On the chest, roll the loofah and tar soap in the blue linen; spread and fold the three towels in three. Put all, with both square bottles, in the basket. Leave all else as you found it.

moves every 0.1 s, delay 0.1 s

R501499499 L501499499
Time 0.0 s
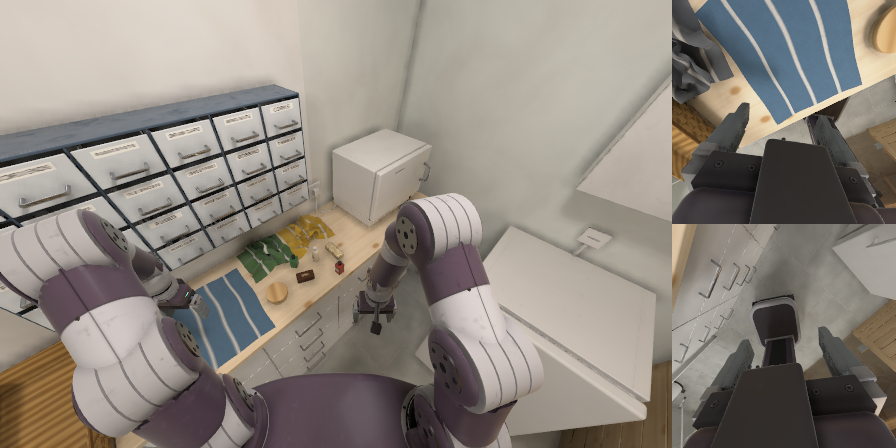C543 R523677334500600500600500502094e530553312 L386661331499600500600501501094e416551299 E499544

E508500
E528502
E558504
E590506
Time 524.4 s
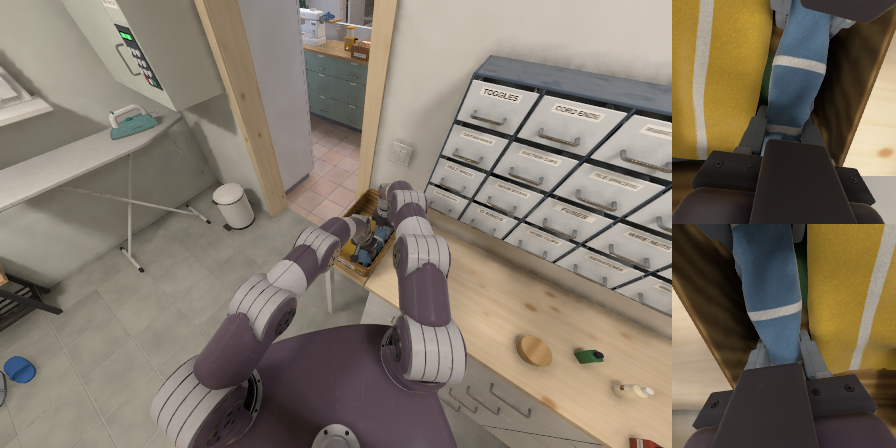C551 R545703404505599487420512559043e540605354 L529701381524596513580488441046e484607324 E489552

hold
hold
hold
hold
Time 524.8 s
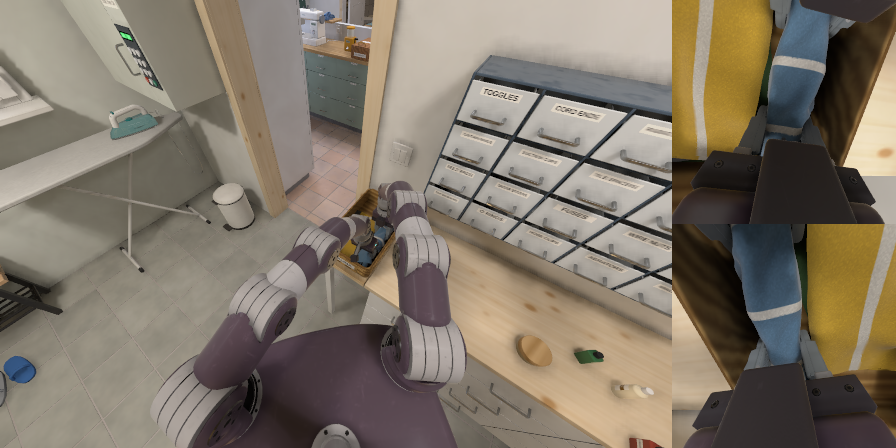C551 R545703404506599487420512559043e540606354 L528701381524596513580488441045e484607324 E489552

hold
hold
R499499499500500500505 L499500498500500500510
L499501498500500500504
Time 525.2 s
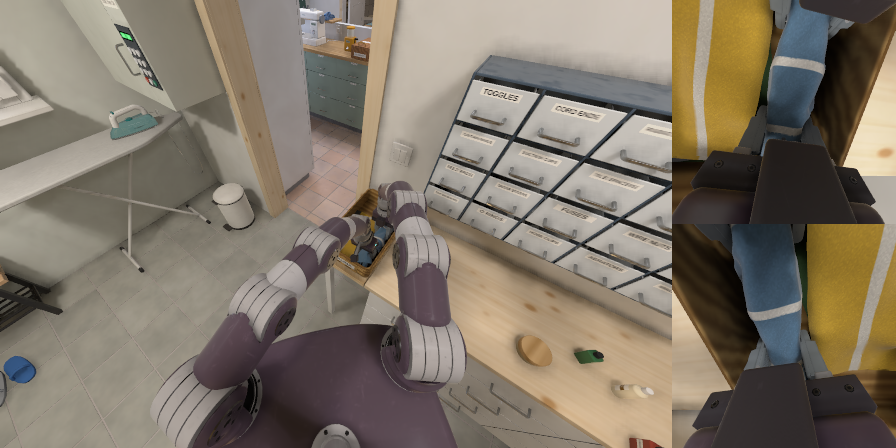C551 R545703404505599487420512559048e540606354 L529701381524596513580488441045e484607324 E489552

R500499499
hold
R499499498500500500507 L498499499500500500507
hold
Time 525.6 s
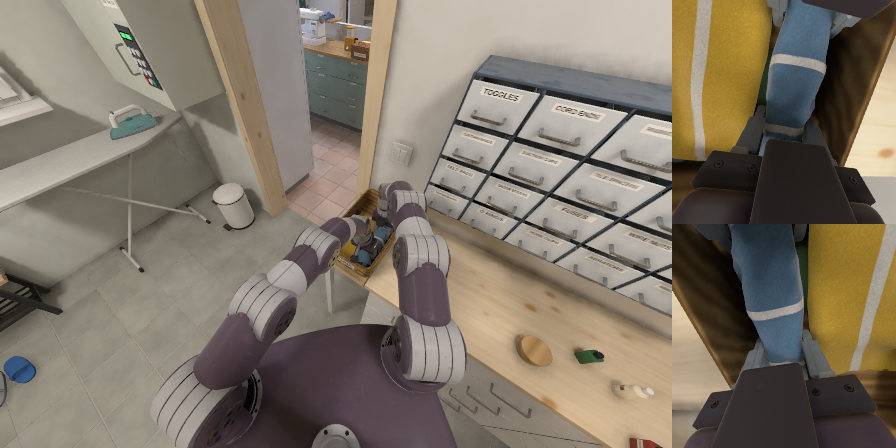C551 R545703404505599487420512559055e540606354 L528701381524596513580488441049e484607324 E489552

R499498499
hold
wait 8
R499499499
hold
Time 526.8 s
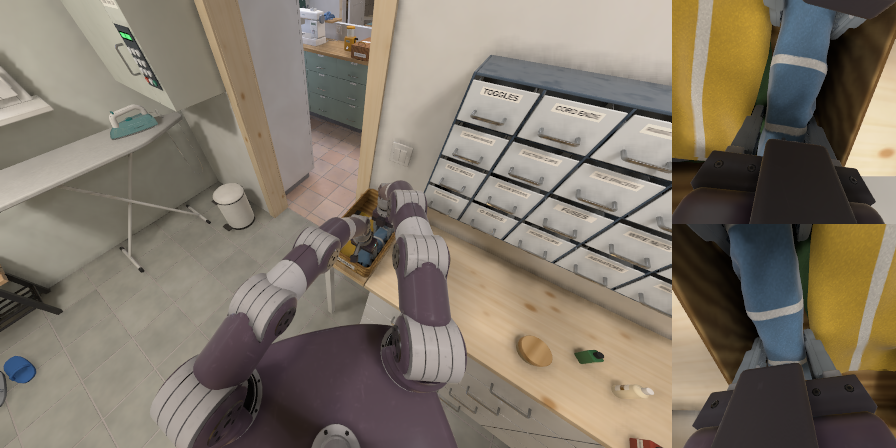C551 R545703404505599487420512559055e540605354 L528701381524596513580488441056e484607324 E489552

R499499499
hold
hold
hold
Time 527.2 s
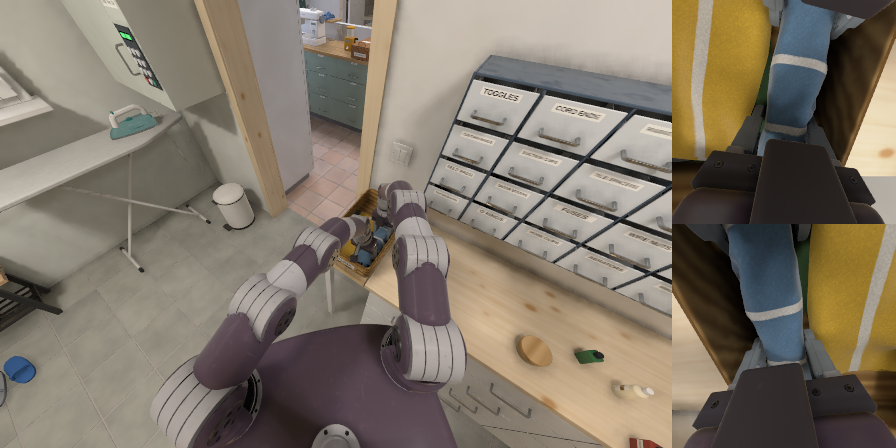C551 R545703404505599487420512559055e540605354 L528701381524596513580488441056e484607324 E489552

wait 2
R499494499501500499500 L499495498
R499489500 L498490498
R498483500502500499500 L496482497500500500500
R498477500503500498500 L494477496
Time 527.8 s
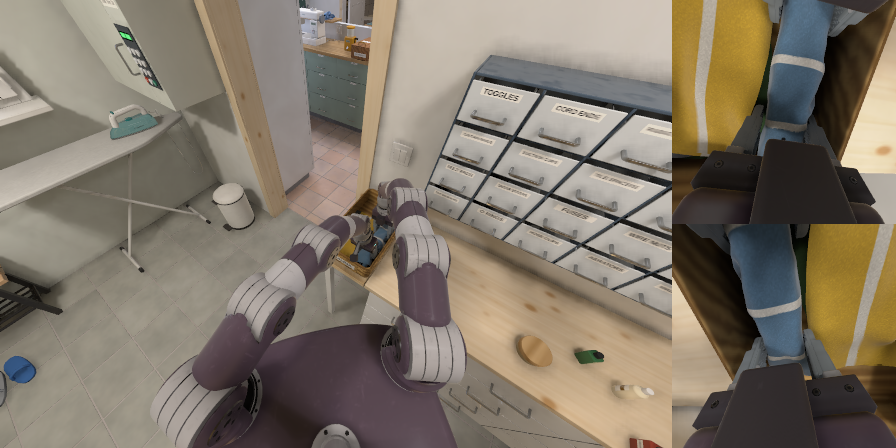C551 R545699404506599489420512559055e539601354 L527697380524596513580488441056e483603324 E489552

R497474499504500498500 L494474495501500501500
R496474498504500499500 L494474494501500502500
R496475497505500500500e498470494 L493475494502500503500e499490498
R495476496506500500500e500482498 L491476494502500504500e498477493
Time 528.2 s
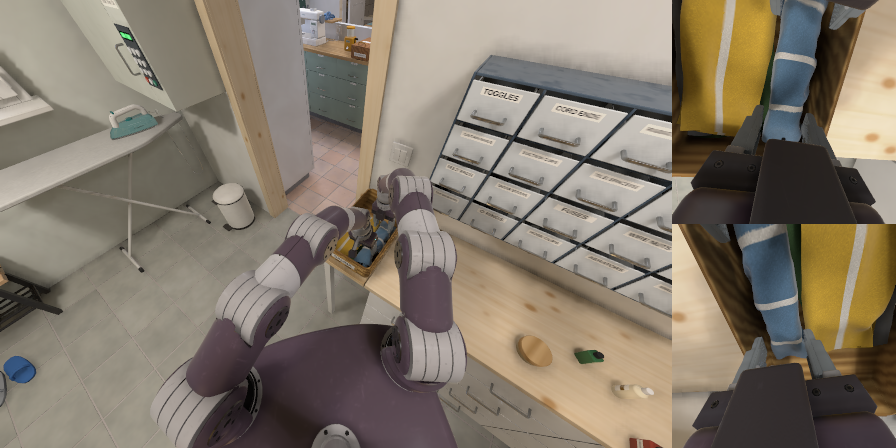C551 R544688404508600496420509560055e538588351 L525687378522597515580491441056e482593321 E489552

R495476494506499500500e498471489 L489476492502500504500e501484499
R494476492507499500500e499482495 L488477492502500503500e497474493
R493476489507500500500e497470486 L486478492503500503500e499484498
R494478487507500500500e498482493 L485480492502500503500e494478493
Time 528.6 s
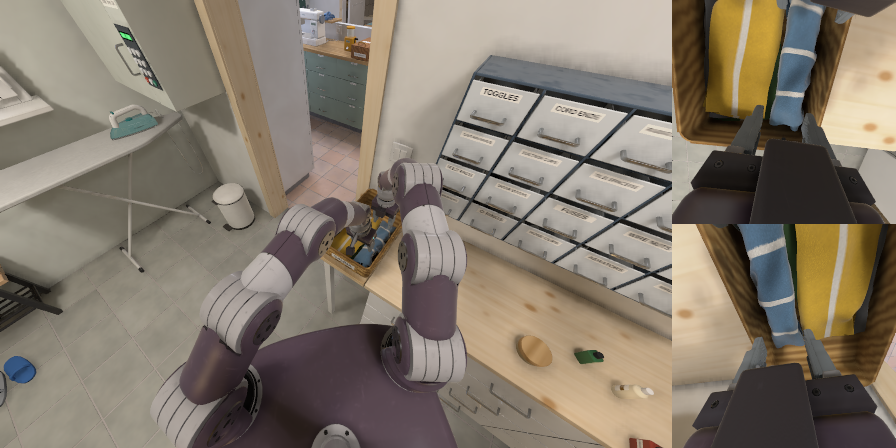C551 R542680402508600505420504560055e537579346 L521678376517597518580496441056e481583319 E489552

R495483490505499500500 L487483494502500502500
R496489493503499500500 L491490495
R498494496 L496495498500500501500
L498499499
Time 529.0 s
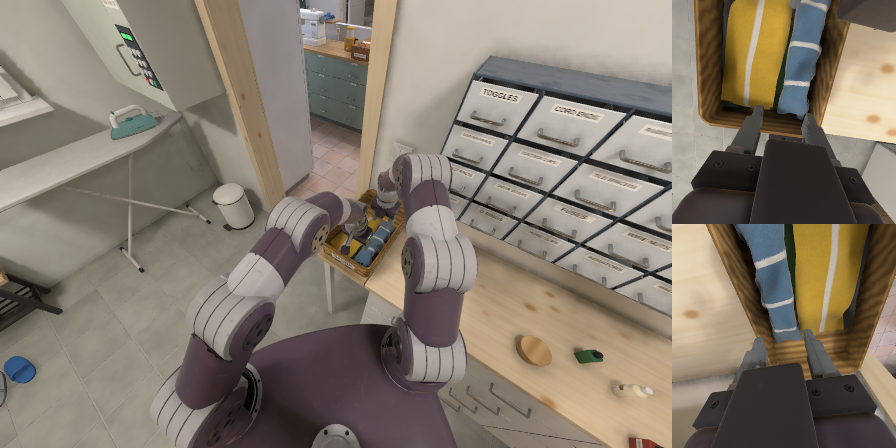C551 R540674399508599512419499559055e536570341 L516673374515597520580500441056e479576316 E489552

hold
hold
R498498497500503500500 L497498499
R496498495499507500500 L494498500
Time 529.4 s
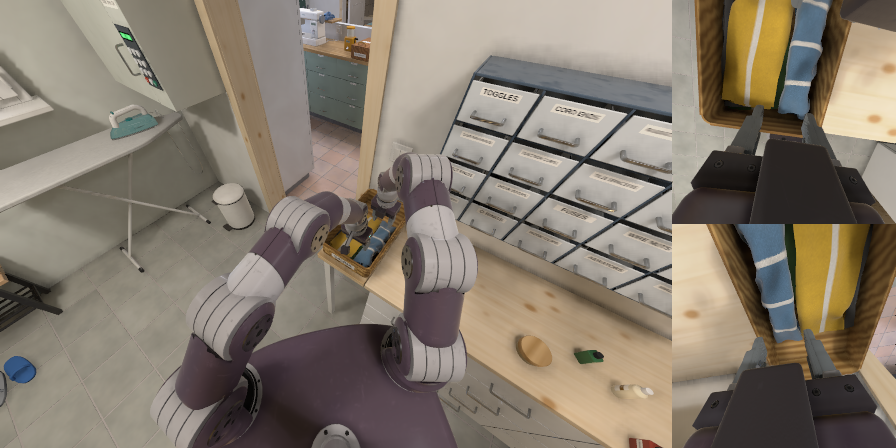C551 R540674399508599511420500560055e536570340 L516673374514597520580500441056e479575316 E489552

R493497493499512501500 L489498501
R491497491499516502500 L485498501
R490498490498518503500 L483497502
R489498489498518503500 L483497502
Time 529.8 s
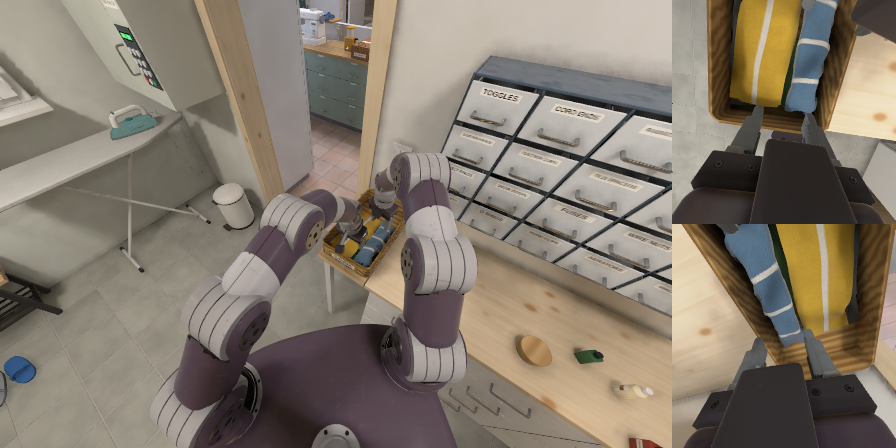C551 R537673395507599507436499577055e534568339 L510672375515597520580500441056e475574316 E489552

R489497490498518503500 L483498502501500500500
R489497490498518503500 L482498502
R488498491499517503500 L483498502
R488498491499517503500 L482498502
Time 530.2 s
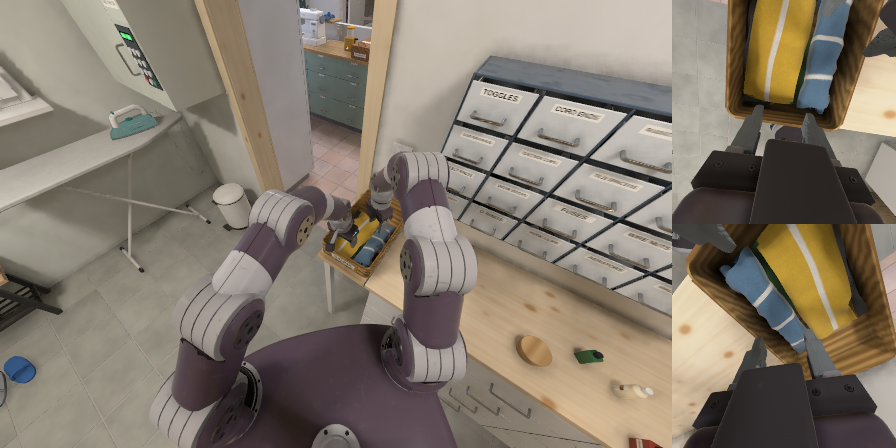C551 R532673391504600503459498591055e533567338 L503672377515597520580500440056e471572317 E489552

R488498491499518503500 L482498502501500499500
R487498491499518503500 L482498503
R487498490499518504500 L482498503
R487498490499517504500 L481498503
